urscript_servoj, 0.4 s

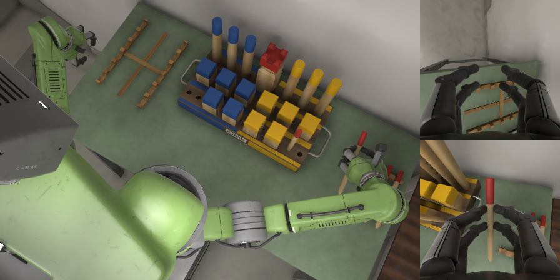R joints 54 -4 58 53 78 -116 67, 499 -496 159, 61 25 -75, 30 -95 -8, 7, tips 18 -10 146, 18 13 146, -18 12 146, -18 -11 145. L joints 32 -28 44 100 146 113 -70, 422 395 103, 37 18 -91, 93 -6 37, 38, tips 18 27 147, 18 -27 147, -18 -27 147, -18 27 146. Torso joints 722. Base. Camera 52 -308 1199, 26 17 -95, 50 -87 -2
servoj([0.9370, -0.0680, 1.0157, 0.9324, 1.3678, -2.0232, 1.1720]) # right
rq_move(241) # right
set_thumb([0.018, -0.010, 0.146]) # right
set_index([0.018, 0.013, 0.146]) # right
set_middle([-0.018, 0.012, 0.146]) # right
set_ring([-0.018, -0.011, 0.145]) # right
servoj([0.5578, -0.4886, 0.7698, 1.7525, 2.5433, 1.9715, -1.2138]) # left
rq_move(179) # left
set_thumb([0.018, 0.027, 0.147]) # left
set_index([0.018, -0.027, 0.147]) # left
set_middle([-0.018, -0.027, 0.147]) # left
set_ring([-0.018, 0.027, 0.146]) # left
set_torso([0.722])
set_base([0.000, 0.000, 0.0000])

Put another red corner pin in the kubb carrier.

servoj([1.0617, -0.2773, 1.0183, 1.0306, 1.9148, -2.0564, 0.9471]) # right
rq_move(255) # right
set_thumb([0.018, 0.011, 0.134]) # right
set_index([0.018, -0.018, 0.127]) # right
set_middle([-0.018, -0.019, 0.128]) # right
set_ring([-0.018, 0.019, 0.127]) # right
servoj([0.5573, -0.4864, 0.7645, 1.7500, 2.5470, 1.9642, -1.2097]) # left
set_torso([0.724])
set_base([0.000, 0.000, 0.0001])
